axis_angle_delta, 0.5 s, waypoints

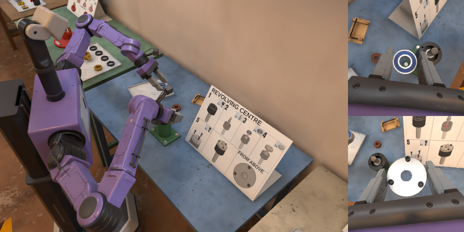R 457 -134 1102, 54 46 -70, 64 -77 0, 73. L 475 125 1042, 53 -42 -73, -62 -78 0, 46. Base. Camera 282 -899 1883, 17 68 -71, 97 -25 -1

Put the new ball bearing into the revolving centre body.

right position: -0.1 0.0 0.1; rotation: 0.73 -0.61 0.31 0.1; gripper: 6.3
left position: -1.1 -9.4 -1.2; rotation: -0.12 -0.12 -0.98 10.5; gripper: 3.6
base: 0.0 0.0 0.0
